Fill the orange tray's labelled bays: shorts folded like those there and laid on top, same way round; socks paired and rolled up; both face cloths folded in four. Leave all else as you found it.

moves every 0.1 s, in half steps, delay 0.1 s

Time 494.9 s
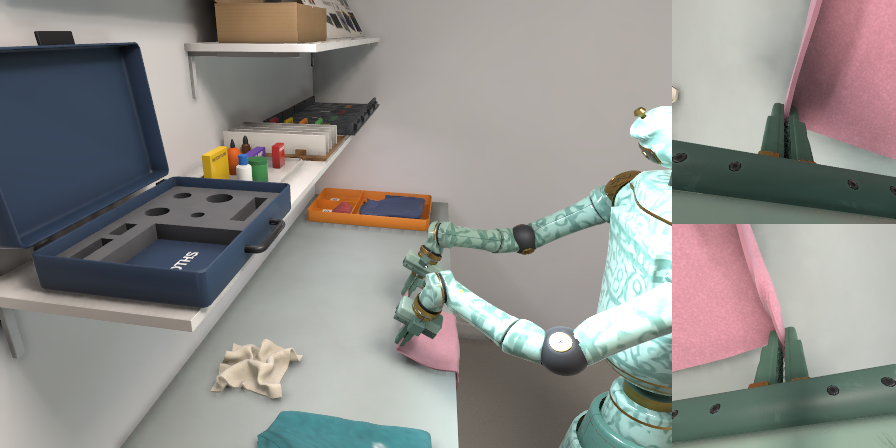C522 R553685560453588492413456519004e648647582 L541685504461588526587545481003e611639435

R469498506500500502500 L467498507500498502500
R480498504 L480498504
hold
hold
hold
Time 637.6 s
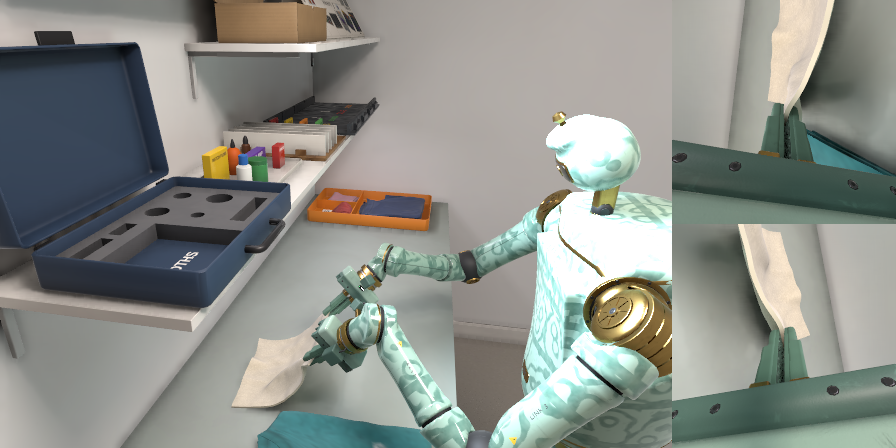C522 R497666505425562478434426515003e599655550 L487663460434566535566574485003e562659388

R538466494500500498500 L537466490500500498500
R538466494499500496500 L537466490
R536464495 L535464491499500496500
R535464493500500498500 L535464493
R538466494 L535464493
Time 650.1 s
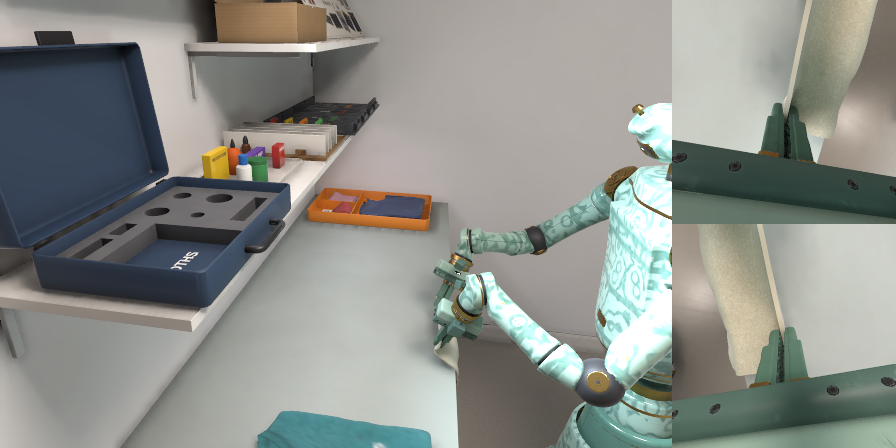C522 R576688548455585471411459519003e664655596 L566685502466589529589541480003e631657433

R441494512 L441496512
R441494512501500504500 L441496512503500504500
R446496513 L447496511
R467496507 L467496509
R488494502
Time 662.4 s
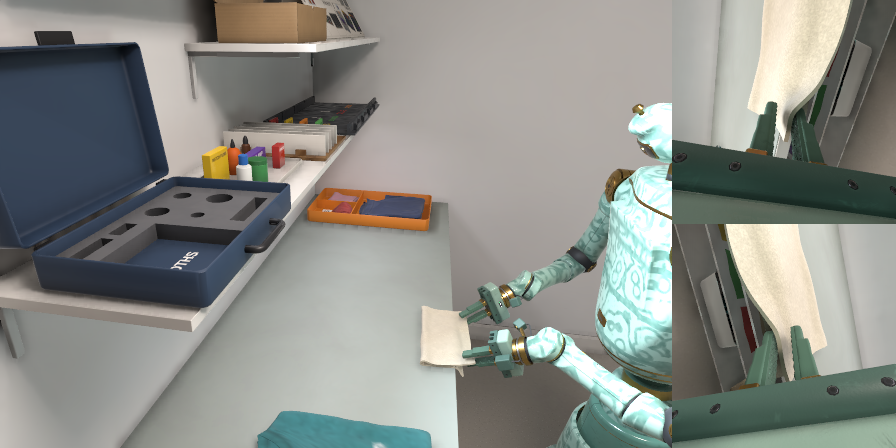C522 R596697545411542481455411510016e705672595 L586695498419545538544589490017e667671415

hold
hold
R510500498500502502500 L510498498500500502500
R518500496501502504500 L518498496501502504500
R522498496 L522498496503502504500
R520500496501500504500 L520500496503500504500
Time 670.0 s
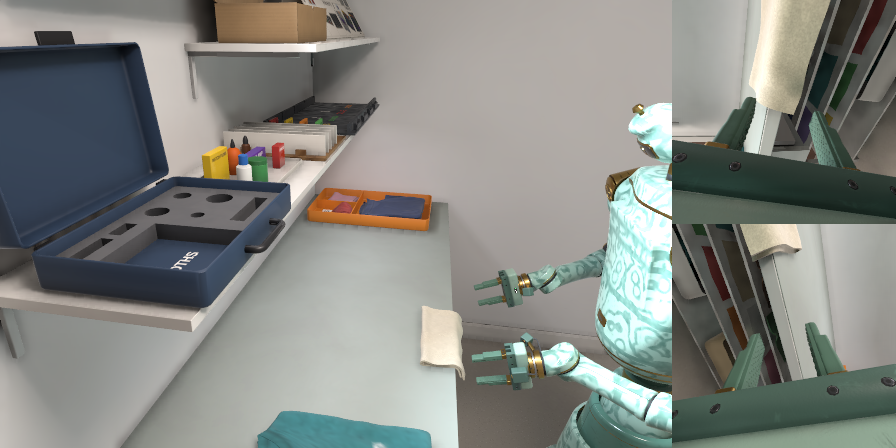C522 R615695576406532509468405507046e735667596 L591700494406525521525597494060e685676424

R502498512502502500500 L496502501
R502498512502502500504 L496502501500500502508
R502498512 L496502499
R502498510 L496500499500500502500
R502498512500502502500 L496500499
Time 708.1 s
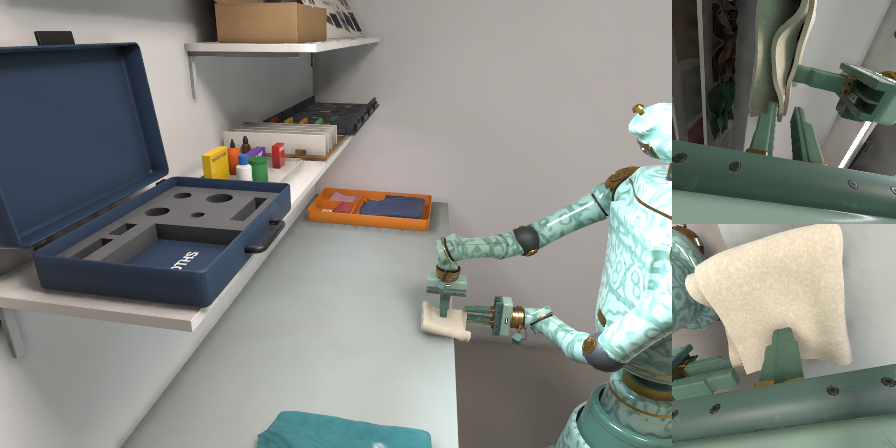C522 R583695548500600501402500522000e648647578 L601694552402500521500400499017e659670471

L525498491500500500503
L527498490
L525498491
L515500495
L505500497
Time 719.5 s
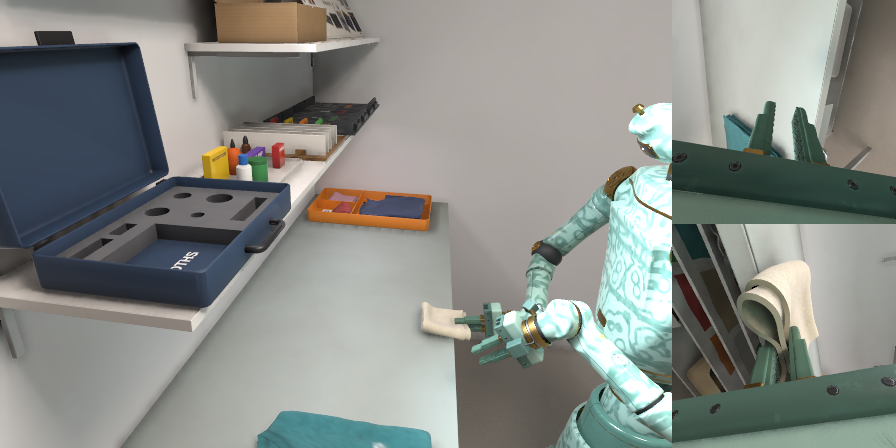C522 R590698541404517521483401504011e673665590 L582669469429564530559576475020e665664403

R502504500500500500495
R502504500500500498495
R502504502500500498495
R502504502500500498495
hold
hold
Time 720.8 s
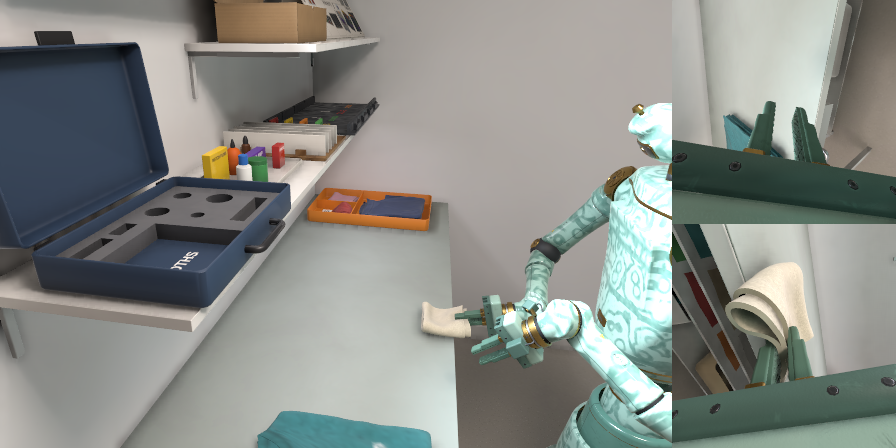C522 R589692541406528520473404506009e673663593 L582669468429564530559577475020e665664403

R488466502497500486500e482484510
R486466503497500486500
R488466502497500486500
R488466502497500486500
R486464503497500486500
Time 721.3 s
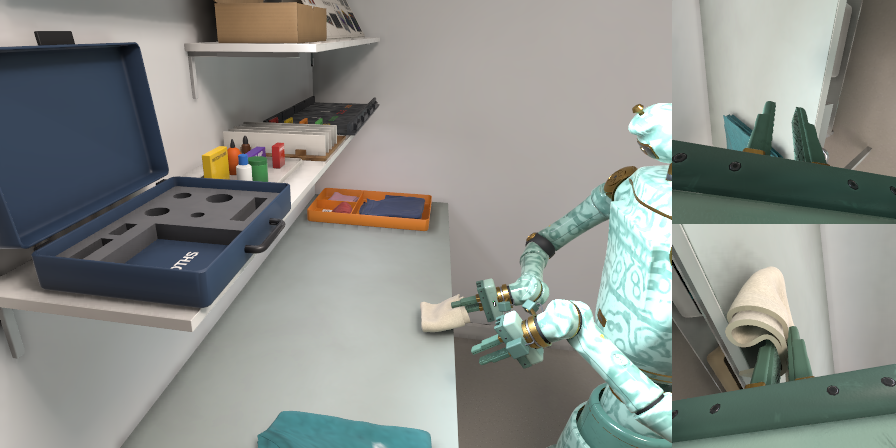C522 R586683542410540519461408508009e669659595 L582669469429564530559577475020e665664403

R486466503498500488500
R488466502498500488500
R488464502498502490500
R488464502498500490500
R488464502500500492500
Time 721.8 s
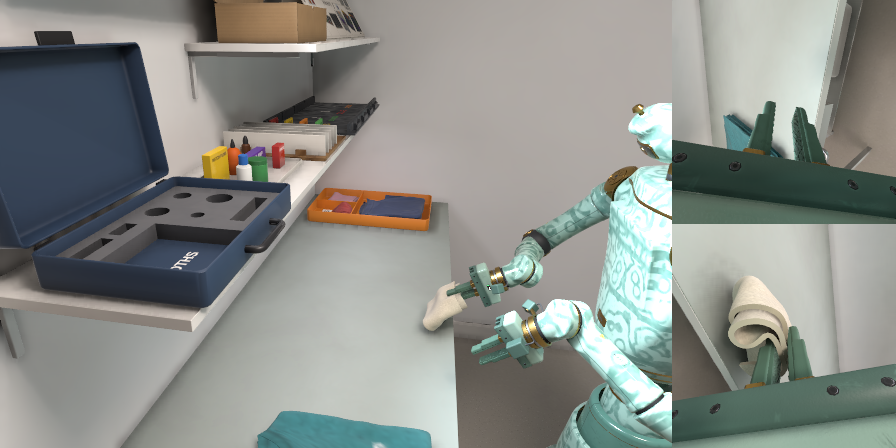C522 R583674542415549519452413510009e665657595 L582669468429564530559576475020e665664403

R488464502498500492500e481486496
R488464502498500492500e481484496
R490464502498500492500e483486495
R490462502499500494500
R492462502499500494500
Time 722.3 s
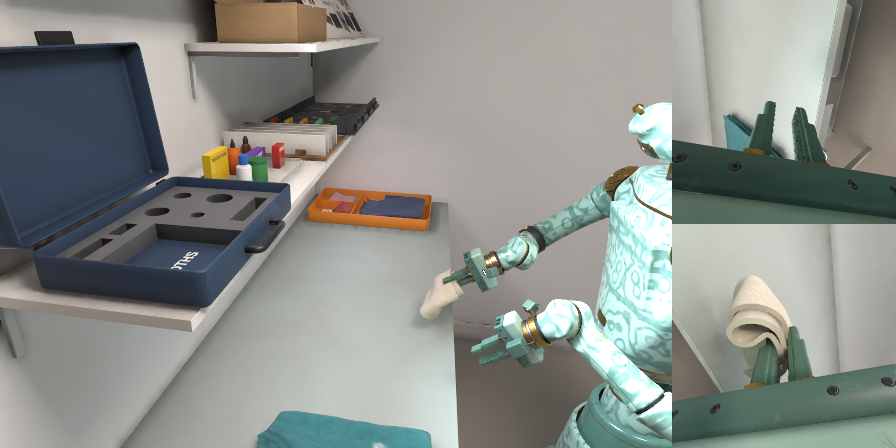C522 R580665543418554518447416511009e661654594 L582669469429564530559577475020e665664403

R492462502
R495462503
R494462501500502498500
R496462501
R498476500500500498500
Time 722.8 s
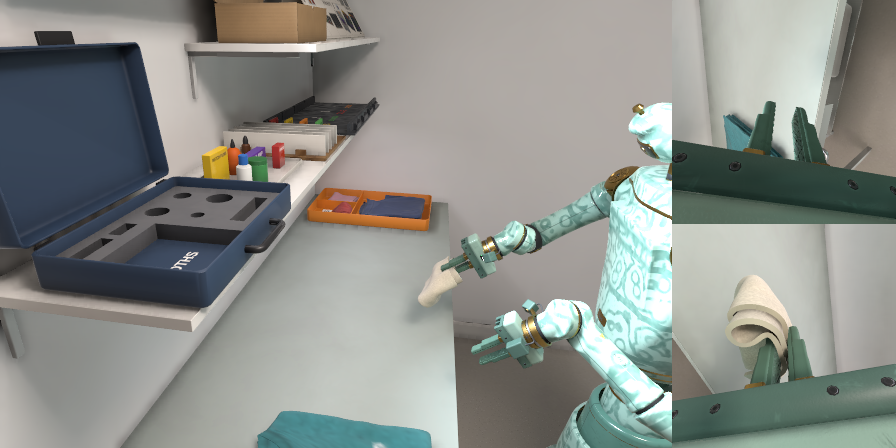C522 R578654544419556518445417512009e657651591 L582669469429564530559576475020e665664403

R500492500
hold
hold
hold
hold
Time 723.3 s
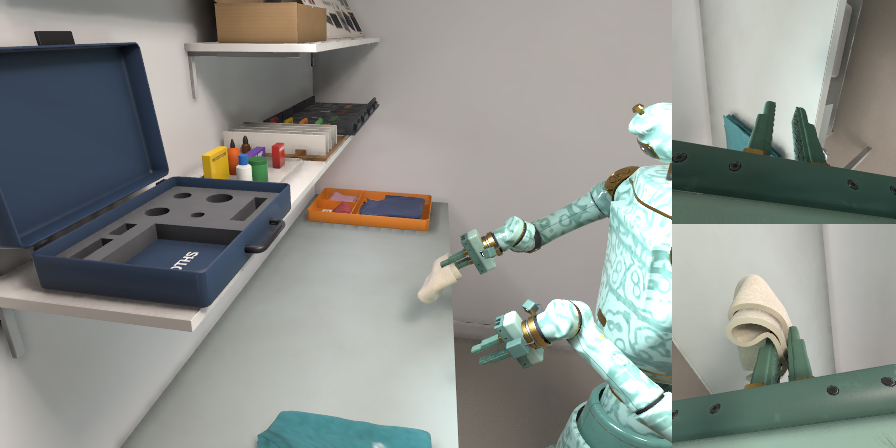C522 R577653544419556518445417512009e656651591 L582669468429564530559576475020e665664403

hold
hold
hold
hold
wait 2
B501498500
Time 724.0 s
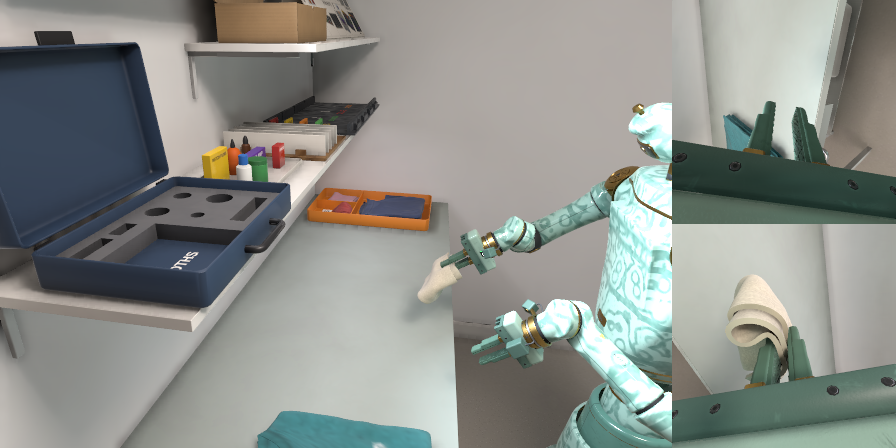C522 R578653544419556518445417512009e656651591 L582669469429564530559576475020e665664403

B503493501
B505486502
B507480503
B510474503
B512468504
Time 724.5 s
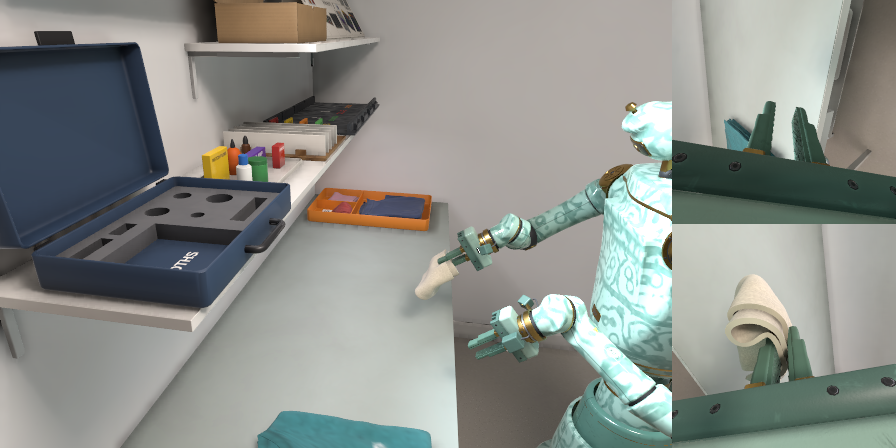C522 R576653550419556517445417512009e655651596 L581669475429564529559577475020e665664408

B514463505
B516457505
B518453506
B519448507
B521444507
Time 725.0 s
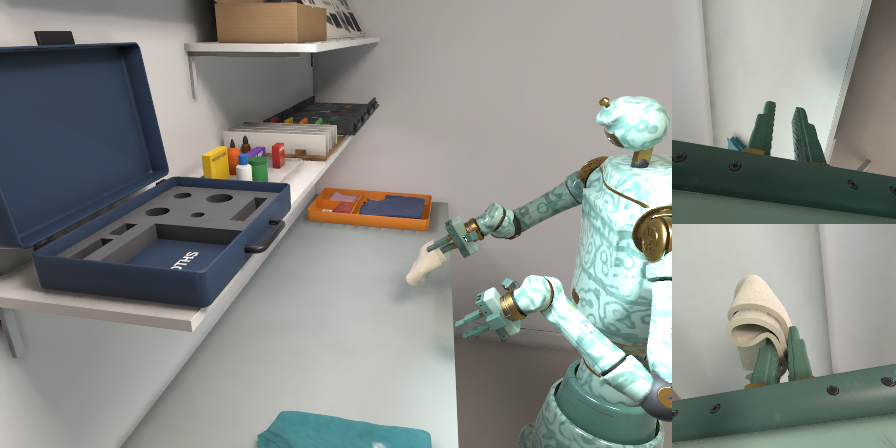C522 R571653573419556516445417510009e649651623 L578669498429564528560577477020e663664436

B522441508
B524438508
B525435508
B525433508
B526432509
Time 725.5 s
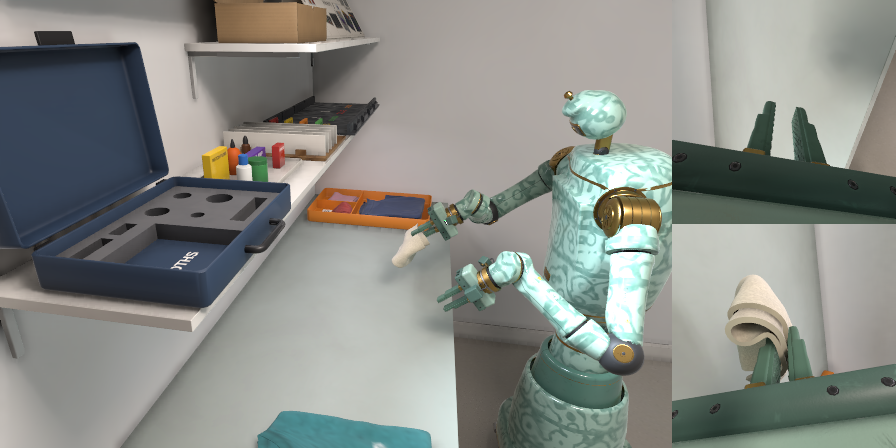C522 R563653605418556513445417509009e639651657 L572669530428564525561576478020e659664470

B526432509
B526431509
B526431509
B525432509
B525434508
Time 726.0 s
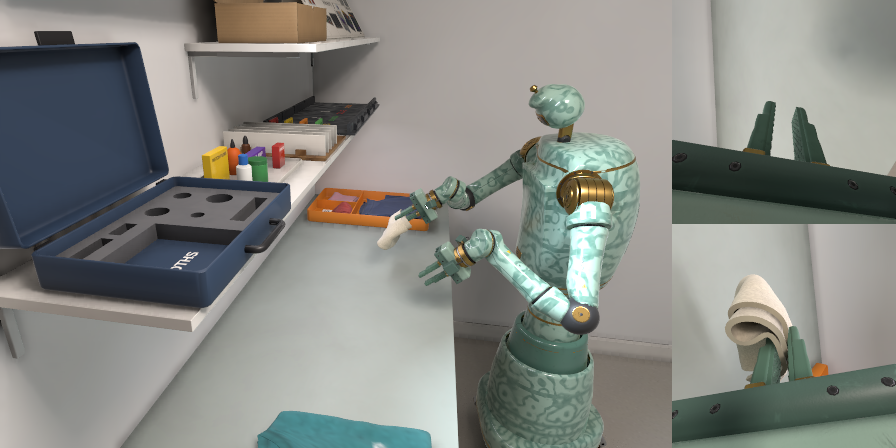C522 R555653636418556511444417507009e630651686 L566669561427564523561576480020e655664500

B524437508
B523439508
B522442507
B520446507
B518451506
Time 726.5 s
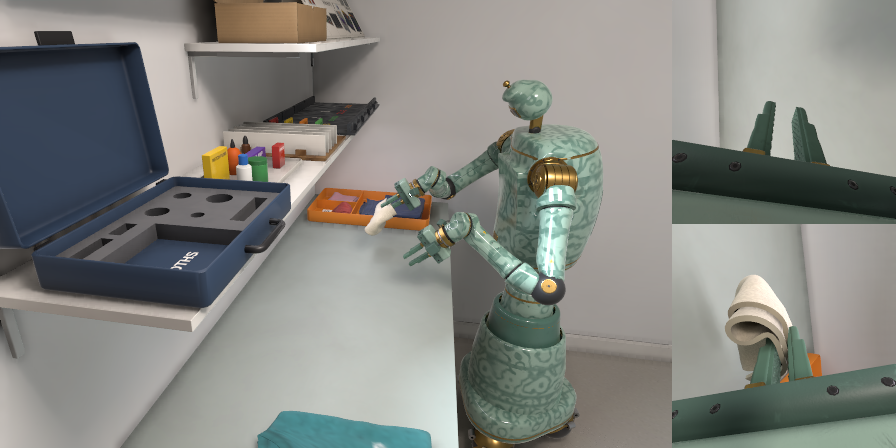C522 R545653669418556508444417506009e617651725 L558669595426564521562576482020e649664539

B517455506
B515460505
B513465504
B511471504
B509477503
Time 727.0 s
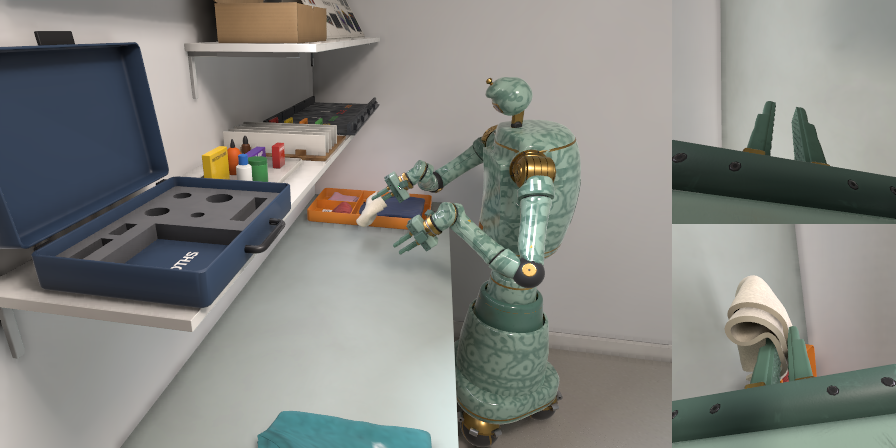C522 R538653687418556506444417505009e610651744 L553669613426564519562576483020e645664560

B506483502
B504490501
hold
hold
hold
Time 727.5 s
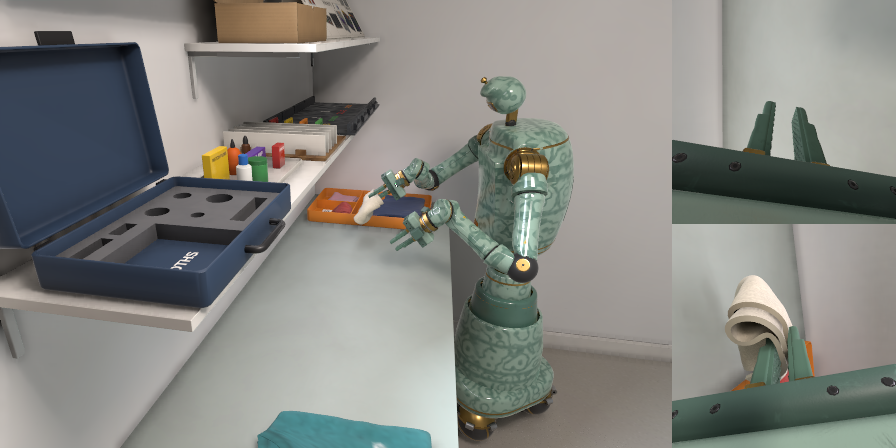C522 R537653691418556506444417504009e608651749 L552669618426564519562576484020e644664565

hold
hold
hold
hold
hold
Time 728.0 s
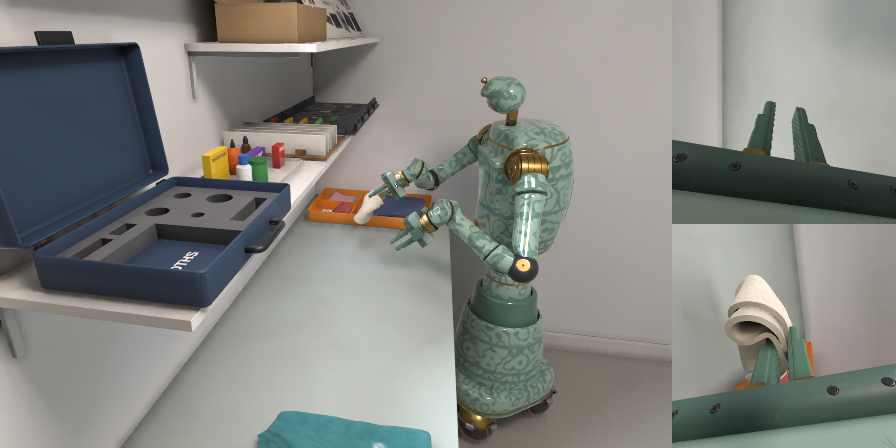C522 R537653691418556506444417504009e608651749 L552669618426564519562576484020e644664564

hold
E491498
E467491
E435482
E407474
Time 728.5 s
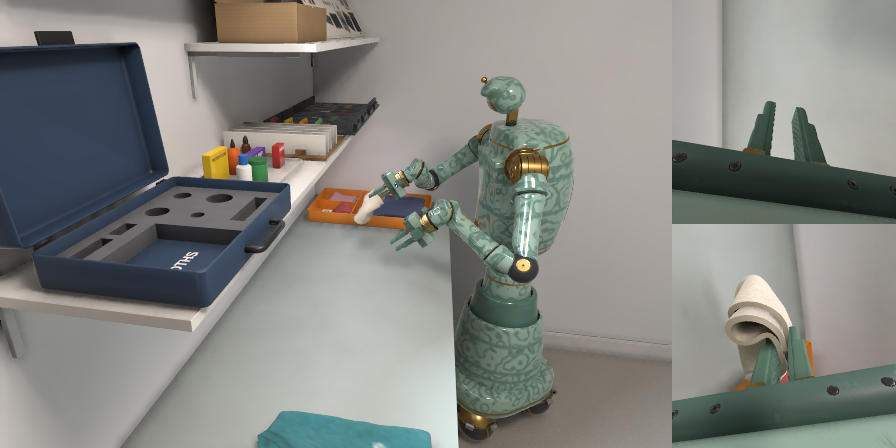C522 R537653691418556506444417504009e608651749 L552669618426564519562576483020e644664564

E396471
E407473
E436482
hold
hold
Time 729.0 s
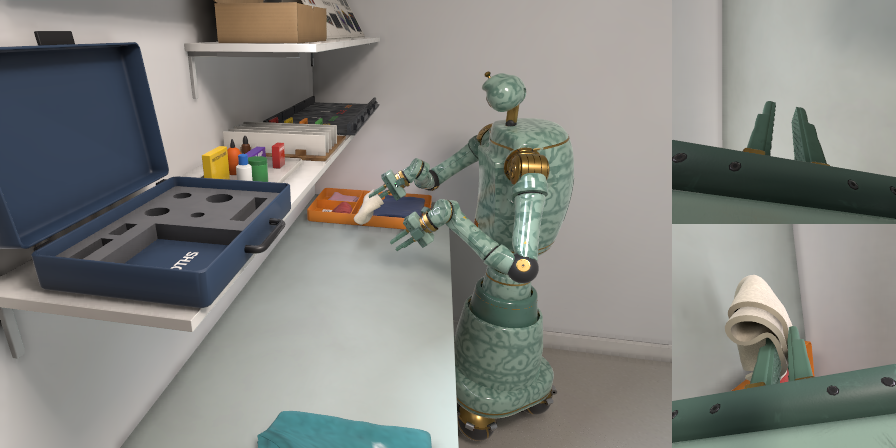C522 R537653691418556506444417504009e608651749 L552669618426564519562576483020e644664564

hold
hold
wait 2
R494496529
R487496558500502500500
R484496570
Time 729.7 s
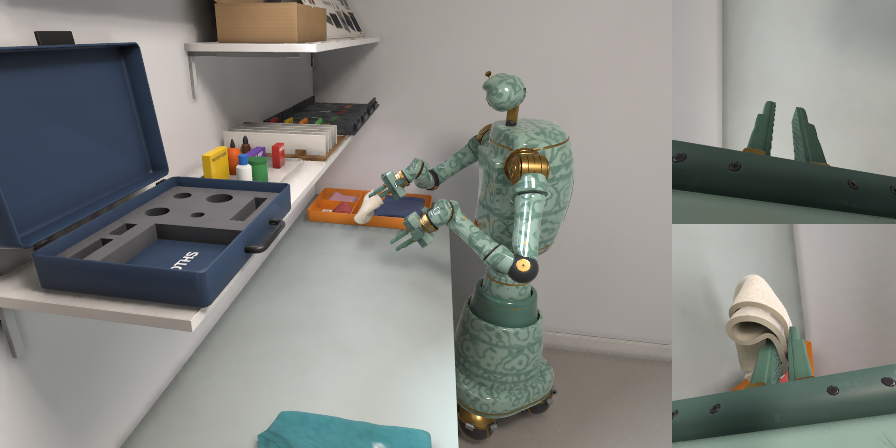C522 R536653695417556506444417505009e609650754 L552669617426564519562577484020e644664564

R484496570502502499500
R484494568
R485494569500502500500
R485494569500502500500
R485496569e518474553
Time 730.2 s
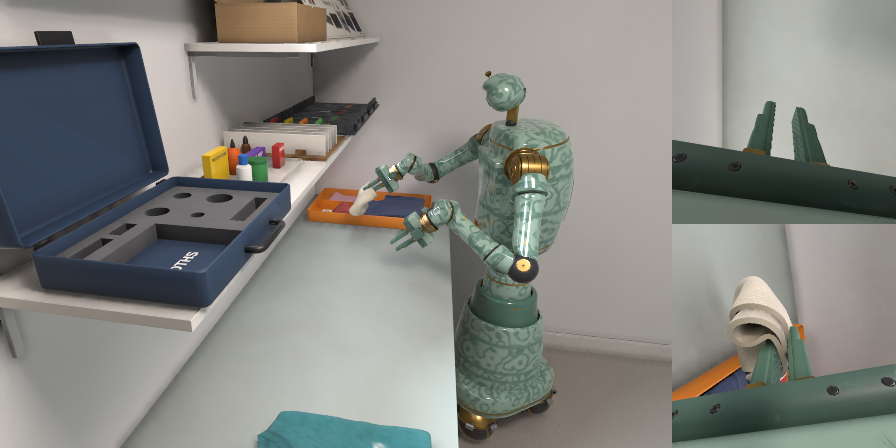C522 R532652714418556508444417506009e614646768 L552669618426564519562577483020e644664564

R484494570502502499500e519474550
R484494570e520476545
R484496568500502500500e520478542
R484494568500504500500e522478541
R485494569
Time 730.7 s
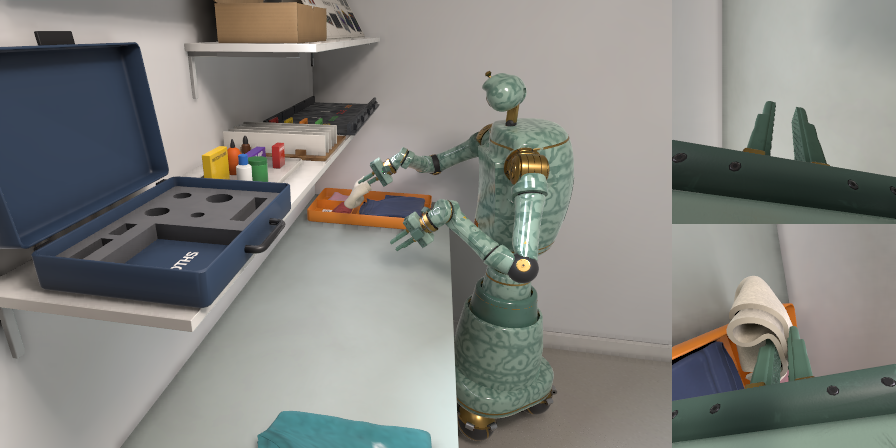C522 R528651733418556510444417507009e620639780 L552669618426564519562576484020e644664564

R484494570
R484496568500502500500
R484496568
R484496568500502500500
R484496570500504500500
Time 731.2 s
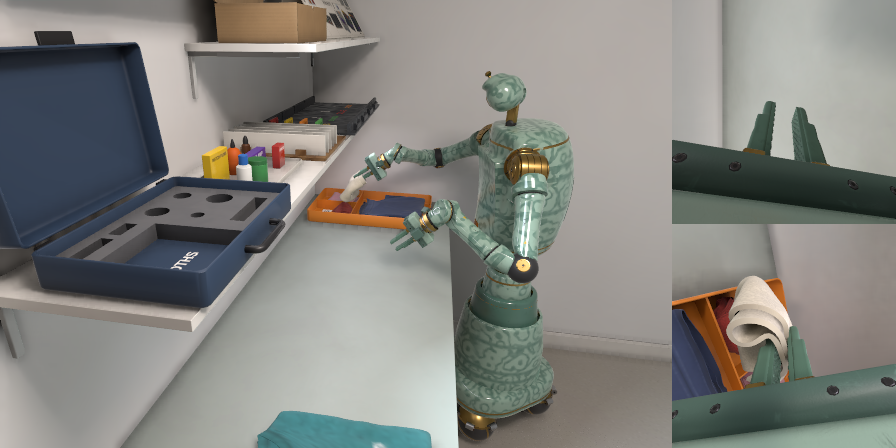C522 R523650752418556512445417508009e625634788 L552669618426564519562576483020e644664564

R481498570
R482498567500502500500
R483498569500504500500
R484498570
R483498569
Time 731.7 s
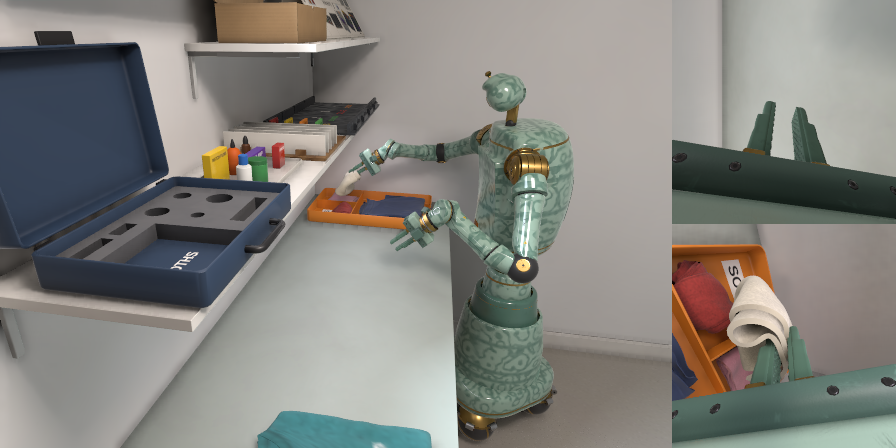C522 R519649769418556514445417509009e628630792 L552669618426564519562576483020e644664564

R483498569502504499500
R483498569
R482498567500504500500
R482500567
R482502567500504500500
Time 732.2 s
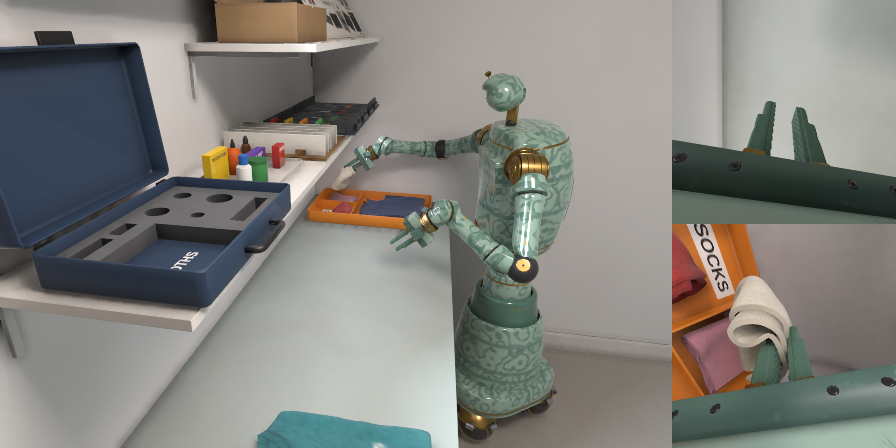C522 R514649789419556516445417511009e629627794 L552669618426564519562576483020e644664564

R482510564500504500500
R483520556500504500500
R489516537500504500500
hold
hold
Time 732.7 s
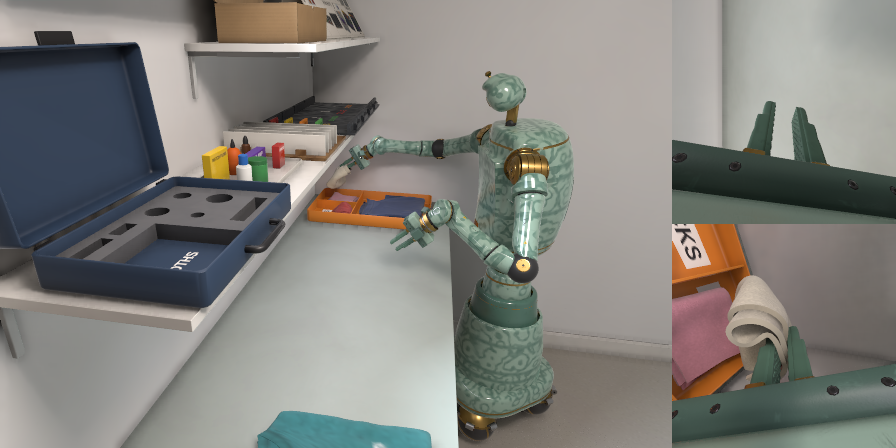C522 R510653803419556519446417512009e627626793 L552669618426564519562576483020e644664564

hold
hold
hold
hold
hold
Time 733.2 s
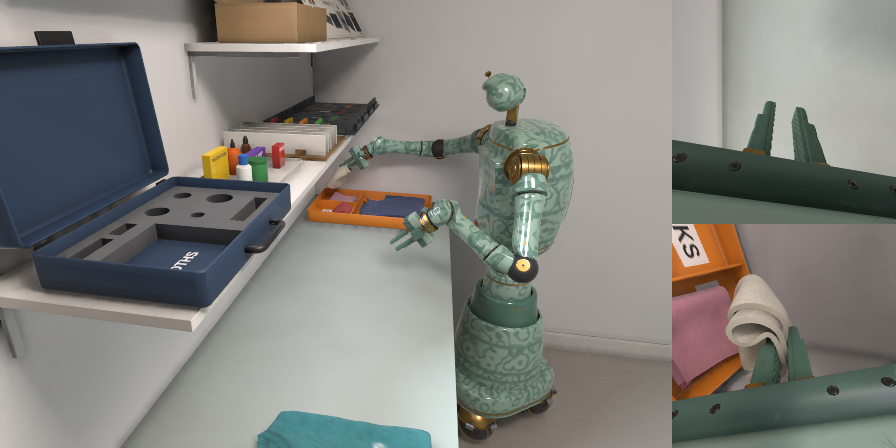C522 R510652803419556519446417512009e627626793 L552669618426564519562576483020e644664564

hold
hold
hold
hold
hold
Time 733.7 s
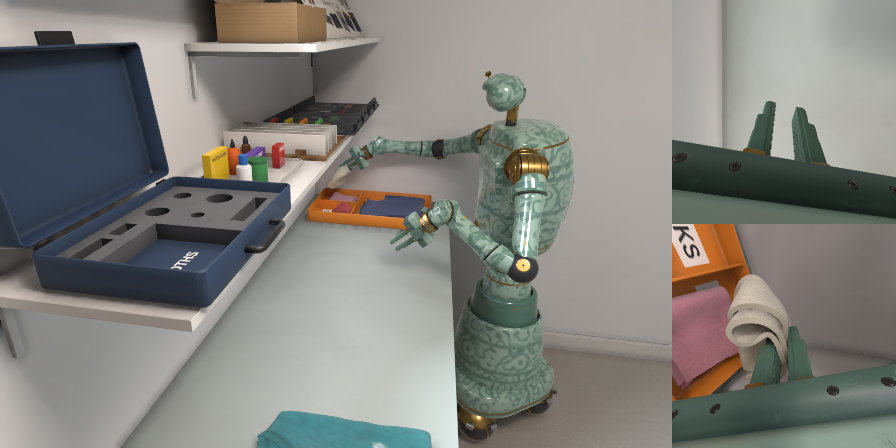C522 R510652803419556519446417512009e627626793 L552669618426564519562576483020e644664564

hold
hold
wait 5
R495508503506496498500
R490516507513490498500
R489520508517488500500
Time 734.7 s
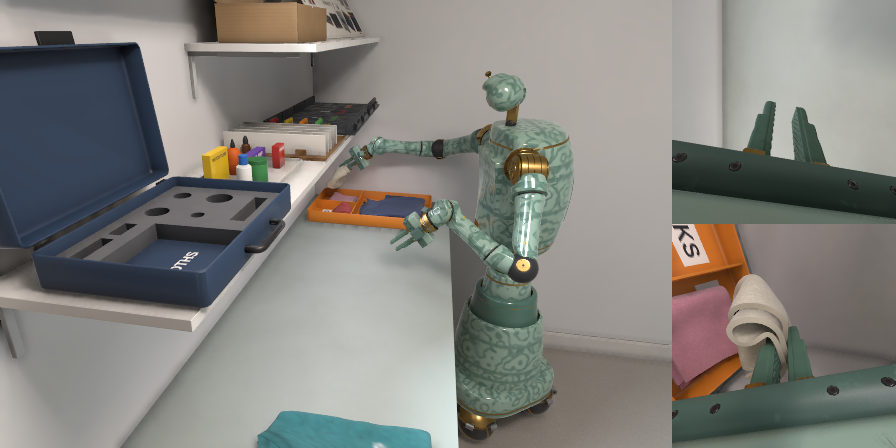C522 R509653803419556519445417510009e626626792 L552669618426564519562576483020e644664564

R489520508517490500500
R490520507519490499500
R490520507519488499500
R489522505519488499500
R489520505519490499500
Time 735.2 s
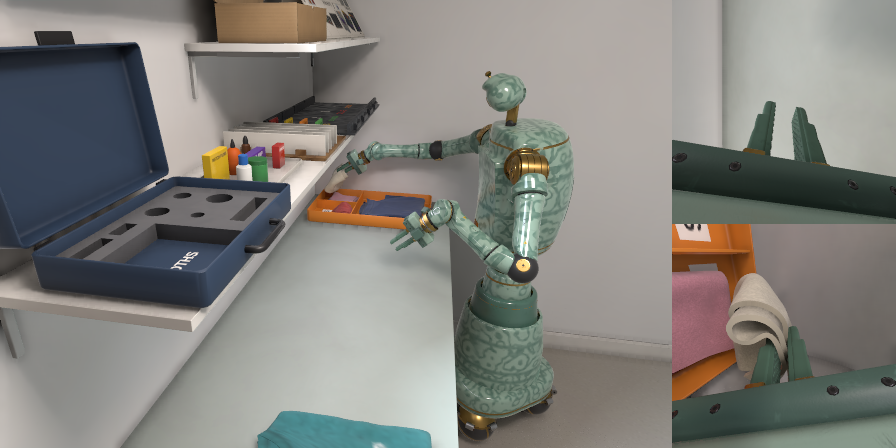C522 R506659805418554519444417491009e624628790 L552669618426564519562576483020e644664564

R489520505517490500500
R489520505517490500500
R489520505517490500500
R489518505517490500500
R494512502
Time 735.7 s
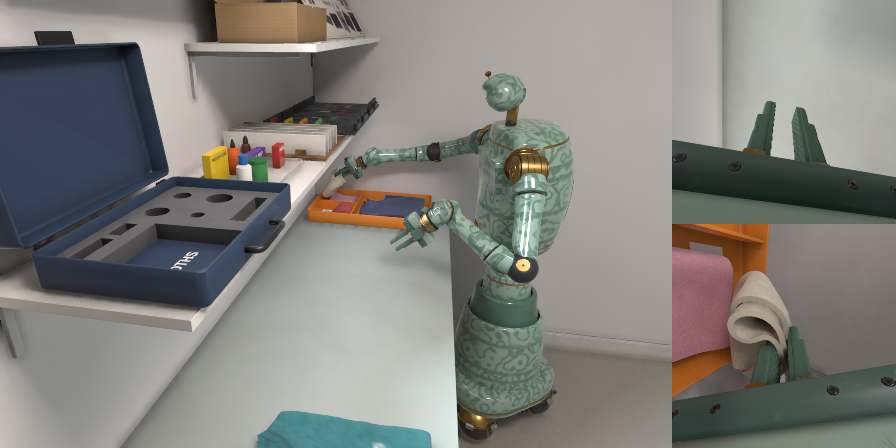C522 R502665807416551519445421472009e620629787 L552669618426564519562576483020e644664564

hold
R503498500503500500500
hold
hold
hold
